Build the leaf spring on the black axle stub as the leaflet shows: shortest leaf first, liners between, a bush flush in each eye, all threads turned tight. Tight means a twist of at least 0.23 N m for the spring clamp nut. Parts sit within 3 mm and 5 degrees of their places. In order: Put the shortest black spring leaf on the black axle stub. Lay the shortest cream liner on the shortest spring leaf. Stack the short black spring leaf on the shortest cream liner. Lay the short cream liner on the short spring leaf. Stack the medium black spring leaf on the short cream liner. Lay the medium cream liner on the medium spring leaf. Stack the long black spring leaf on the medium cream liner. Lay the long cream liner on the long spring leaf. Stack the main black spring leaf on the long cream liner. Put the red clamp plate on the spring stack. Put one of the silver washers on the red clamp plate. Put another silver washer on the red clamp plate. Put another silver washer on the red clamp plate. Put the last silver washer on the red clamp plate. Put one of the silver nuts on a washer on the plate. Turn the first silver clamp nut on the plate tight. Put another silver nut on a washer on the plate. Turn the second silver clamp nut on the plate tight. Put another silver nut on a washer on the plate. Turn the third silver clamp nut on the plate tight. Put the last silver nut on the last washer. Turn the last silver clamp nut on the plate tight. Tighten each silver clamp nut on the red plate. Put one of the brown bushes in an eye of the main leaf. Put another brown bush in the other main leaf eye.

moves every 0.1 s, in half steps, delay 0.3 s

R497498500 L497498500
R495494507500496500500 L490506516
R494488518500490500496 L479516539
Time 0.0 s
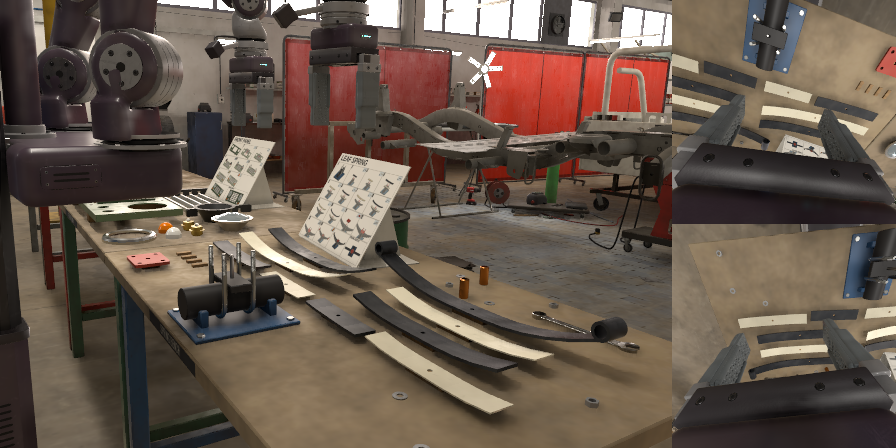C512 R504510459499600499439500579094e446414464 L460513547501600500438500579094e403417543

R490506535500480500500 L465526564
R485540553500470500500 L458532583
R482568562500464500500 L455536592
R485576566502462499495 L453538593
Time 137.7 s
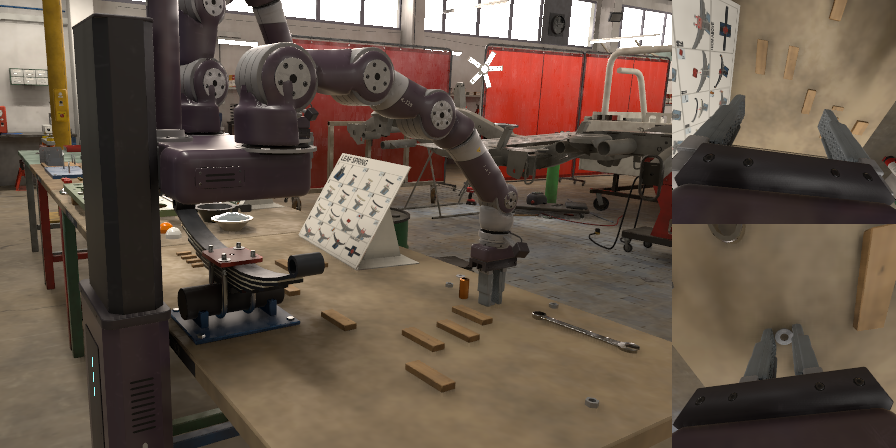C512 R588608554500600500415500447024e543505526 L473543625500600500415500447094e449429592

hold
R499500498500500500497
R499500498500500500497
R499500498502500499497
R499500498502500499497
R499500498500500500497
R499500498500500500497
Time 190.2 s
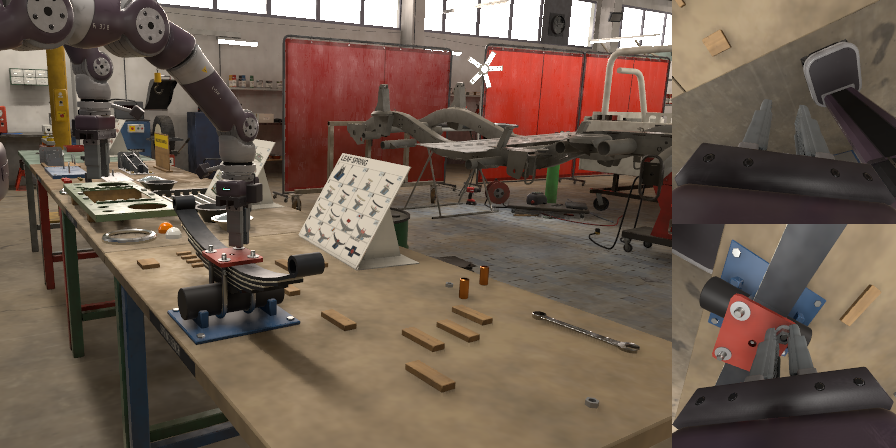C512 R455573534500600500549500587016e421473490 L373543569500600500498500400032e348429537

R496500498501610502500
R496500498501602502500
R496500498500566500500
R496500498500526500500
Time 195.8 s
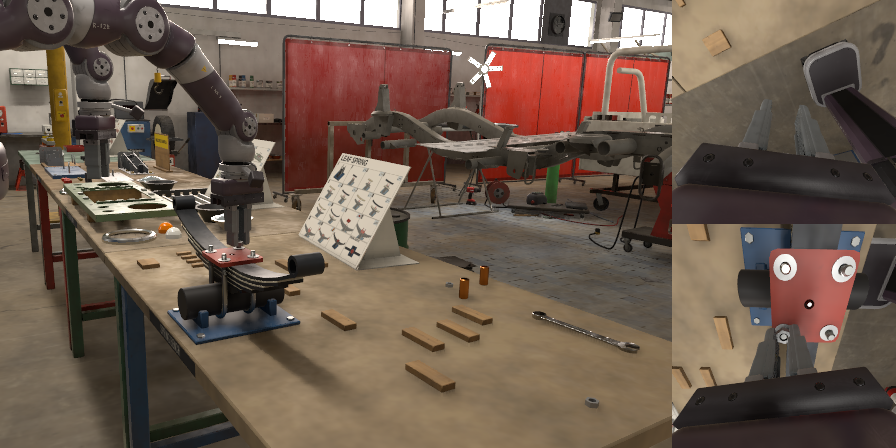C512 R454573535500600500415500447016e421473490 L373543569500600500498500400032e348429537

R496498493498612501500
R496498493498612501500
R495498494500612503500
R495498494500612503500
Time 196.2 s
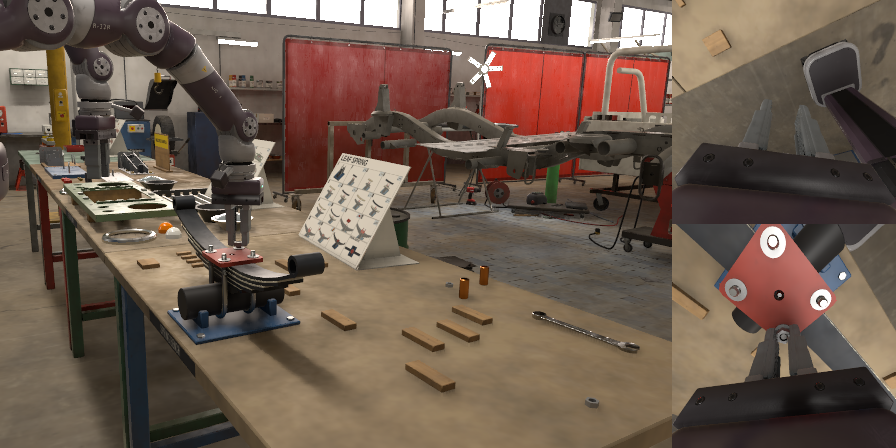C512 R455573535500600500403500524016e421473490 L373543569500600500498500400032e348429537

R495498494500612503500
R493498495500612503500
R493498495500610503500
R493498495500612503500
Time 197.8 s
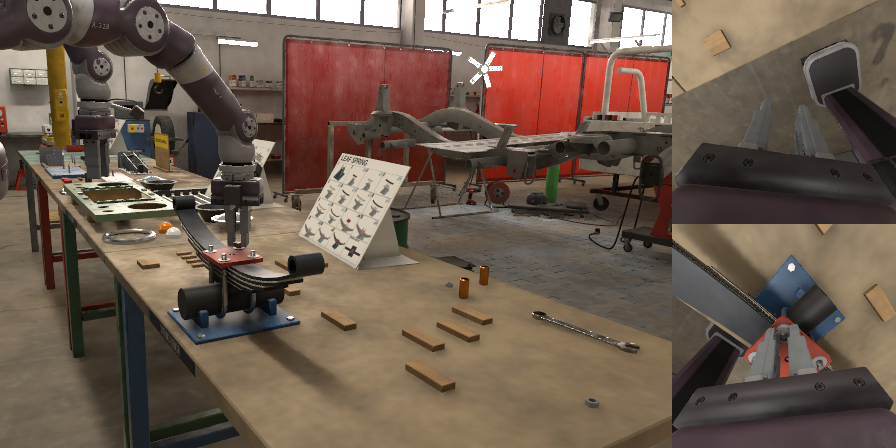C512 R455573534500600500599500490016e421473490 L373543569500600500498500400032e348430537

R497498500500498500510
R497498500501498502508
hold
hold
hold
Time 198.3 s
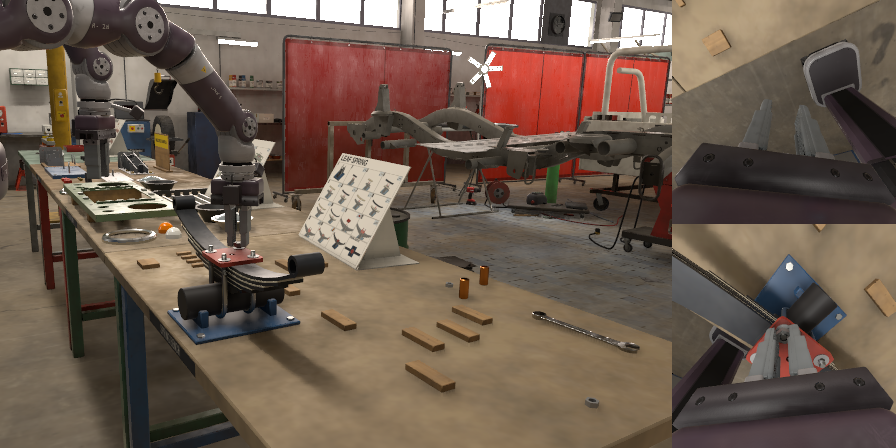C512 R454573534500600500599500488016e421473490 L373543569500600500498500400032e348430537

hold
R496498498500492500500
R497498497500456500500
R500498497500414500500
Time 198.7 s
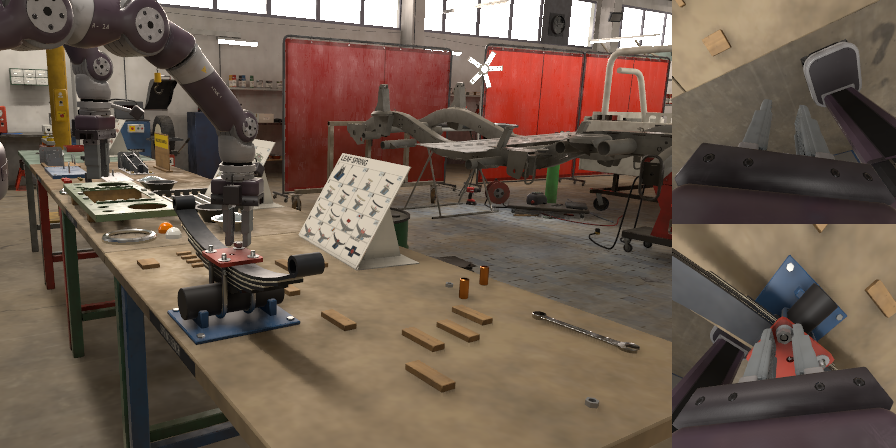C512 R454573534500600500599500488024e421473490 L373543569500600500498500400032e348430537

R500498497500392500500
R500498497502388499500
R499498498502388499500
R497498497500388500500
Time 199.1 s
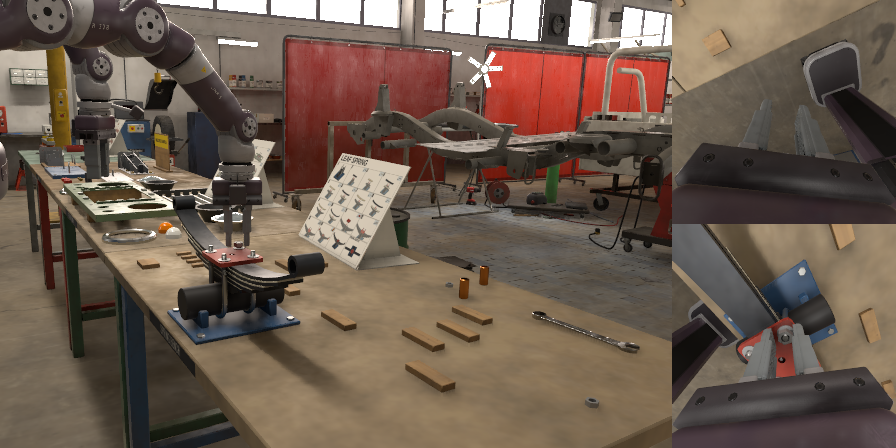C512 R454573534500600499596501528024e421473490 L373543569500600500498500400032e348430537

R497498497500388500500
R500498497500388500500
R500498497500388500500
R499498496500390500500
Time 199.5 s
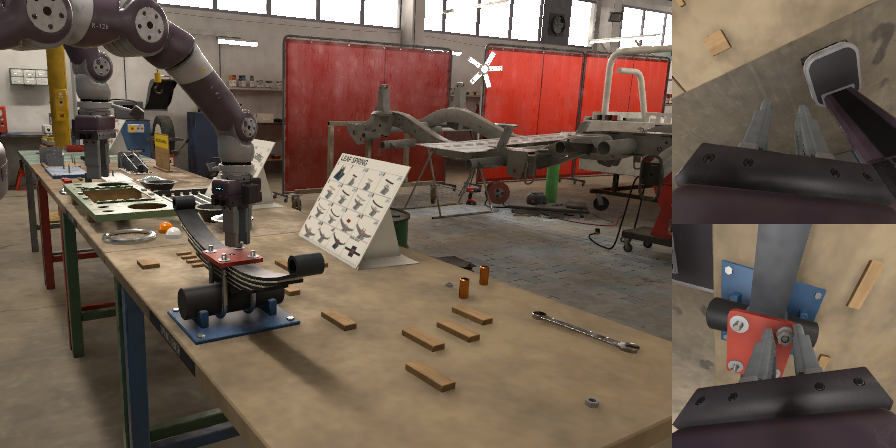C512 R454573535500600499537500593024e421473490 L373543569500600500498500400032e348430537

R500498497500388500500
R500498497500388500500
R499498498500388500500
R499498498503388500500
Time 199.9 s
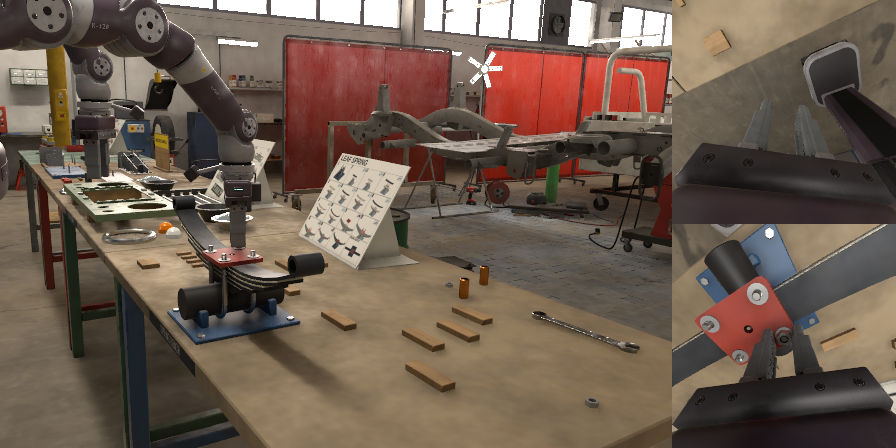C512 R454573534500600499468501595024e421473490 L373543569500600500498500400032e348430537

R497498497502388499500
R499498496500388500500
R499498496500388500500
R500498497500388500500
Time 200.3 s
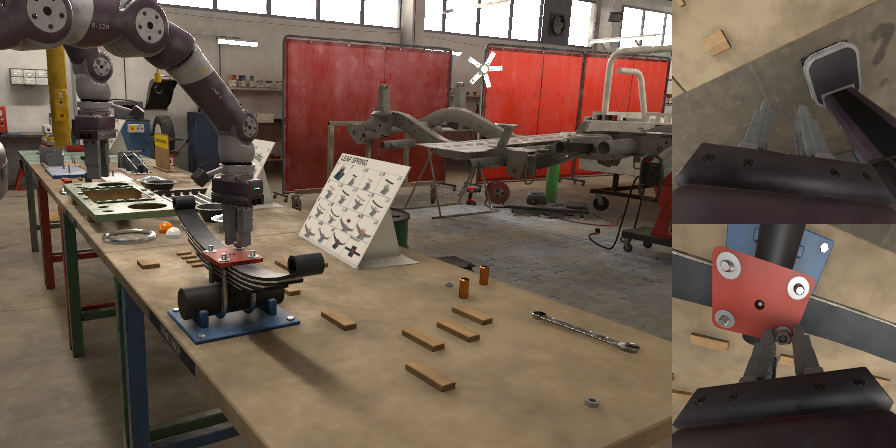C512 R454573535500600500406500533024e421473490 L373543569500600500498500400032e348430537

R500498497502388499500
R499498498502388499500
R499498498502388499500
R499498498500388500500
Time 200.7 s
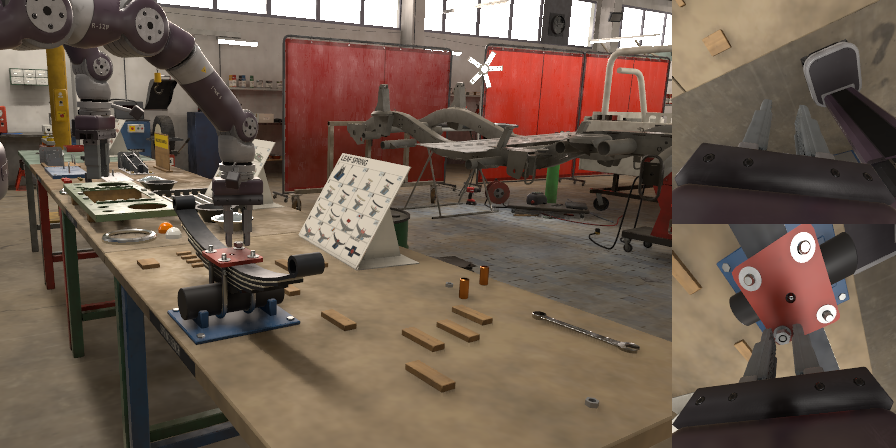C512 R454573534499600500411499455024e421473490 L373543569500600500498500400032e348430537

R500498497500388500500
R500498497502388499500
R499498496502388499500
R497498497502396499500
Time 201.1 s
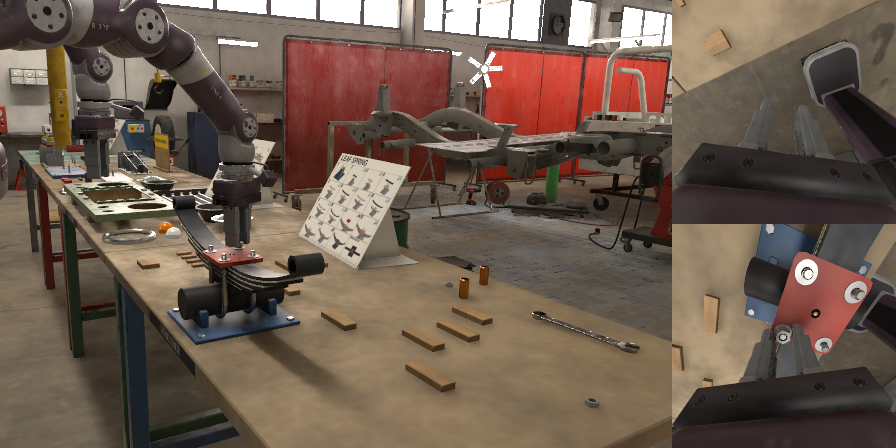C512 R454573535499600499471499404024e421474490 L373543569500600500498500400032e348430537

R499498498500434500500
R500498497500474500500
R500498497
R500498497500500500476
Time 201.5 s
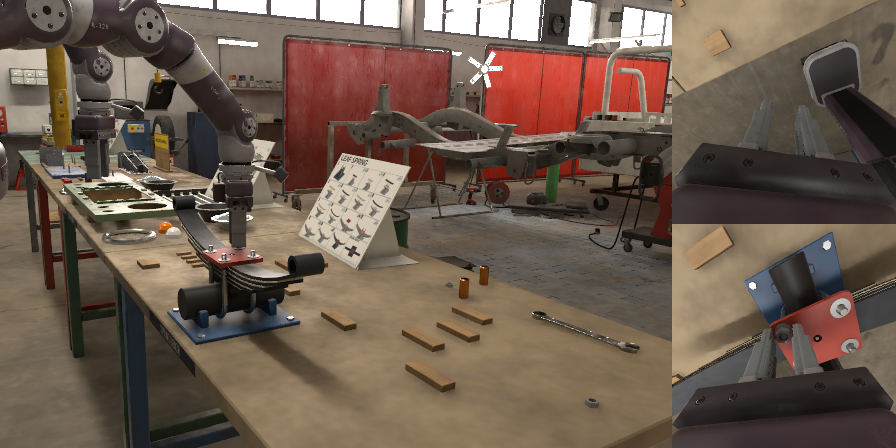C512 R454573534500600499535500406024e421473490 L373543569500600500498500400032e348430537

hold
hold
hold
R499498498502508499500
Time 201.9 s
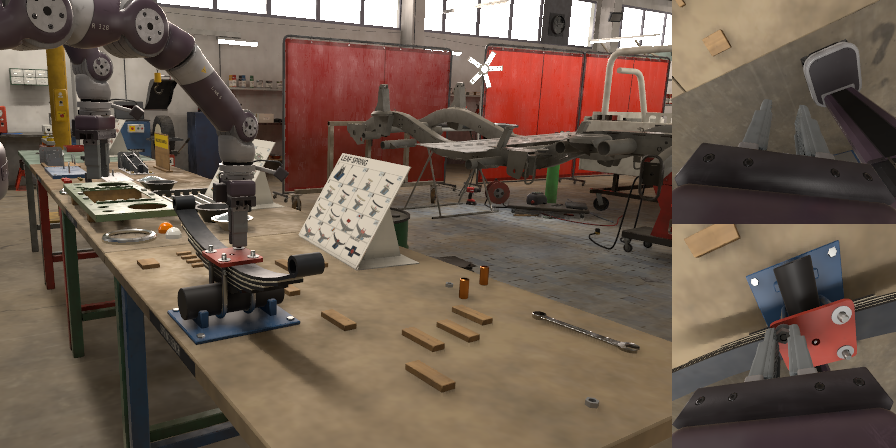C512 R454573534500600499540499408016e421474490 L373543569500600500498500400032e348430537

R499498498502546499500
R499498498500586500500
R497498497501606502500
R497498497501610502500
R499498496498612501500
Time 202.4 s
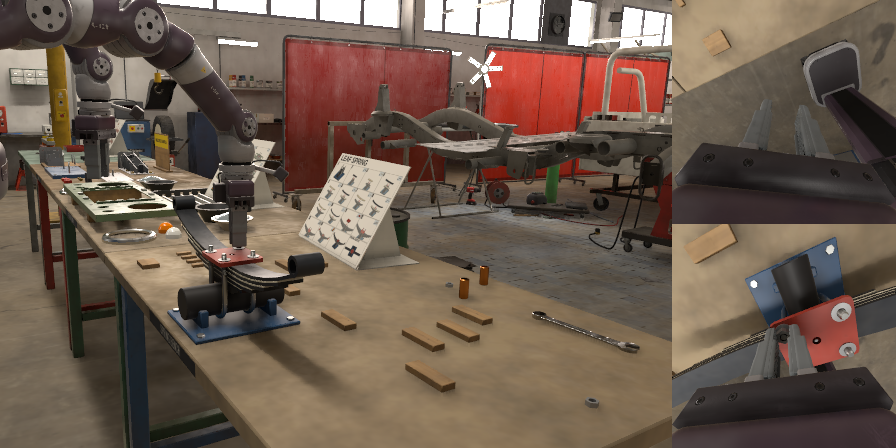C512 R454573534500600499527499404016e421473490 L373543569500600500498500400032e348430537

R499498496498612501500
R499498496498612501500
R499498496498612501500
R498498494498612501500
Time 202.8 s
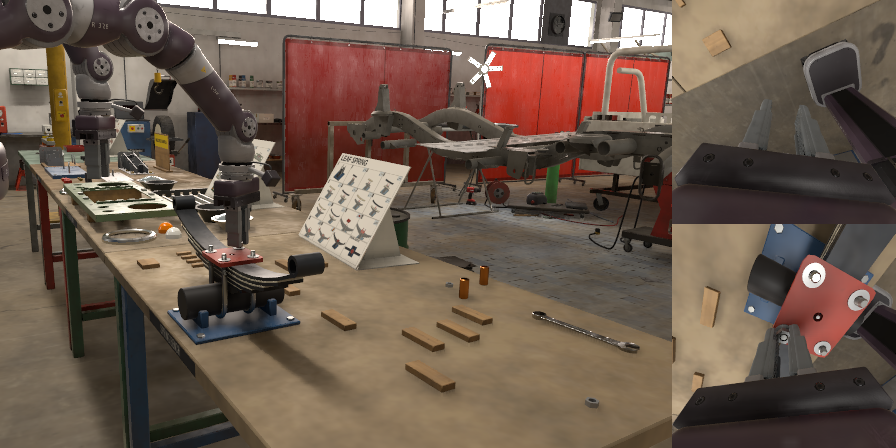C512 R454573535500600500443500418016e421473490 L373543569500600500498500400032e348430537

R498498494498612501500
R496498495500612503500
R496498495500612503500
R496498495500610503500
